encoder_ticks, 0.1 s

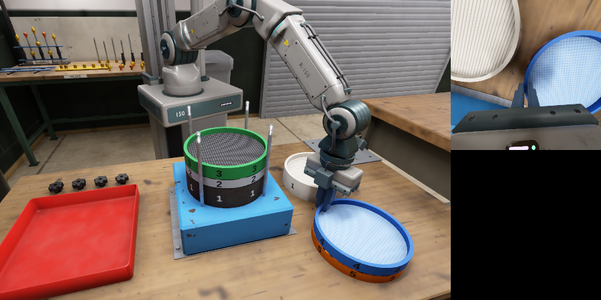R joints -5 64 1 67 -2 48 -89, 703 63 51, 0 -1 -100, 99 10 0, 6. Torso joints 545. Base. Camera 943 -386 461, -72 48 -50, 55 83 1
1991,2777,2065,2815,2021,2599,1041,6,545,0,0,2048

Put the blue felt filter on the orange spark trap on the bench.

1991,2777,2064,2815,2021,2599,1041,30,545,0,0,2048
